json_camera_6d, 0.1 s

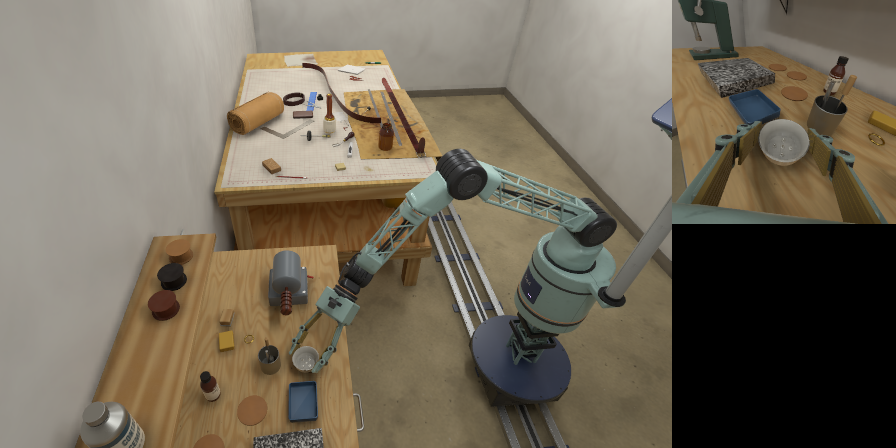R -101 450 1365, -53 84 -13, -77 -42 47, 89. Base. Camera 2184, 0 -75 -66
{"arm": {"position": [-0.101, 0.450, 1.365], "rotation": [-0.344, -0.350, -0.871, -0.774, -0.420, 0.474], "gripper": 0.089}, "base": [0.000, 0.000, 0.000]}

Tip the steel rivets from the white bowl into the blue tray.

{"arm": {"position": [-0.101, 0.450, 1.365], "rotation": [-0.345, -0.350, -0.871, -0.773, -0.421, 0.475], "gripper": 0.070}, "base": [0.000, 0.000, 0.000]}
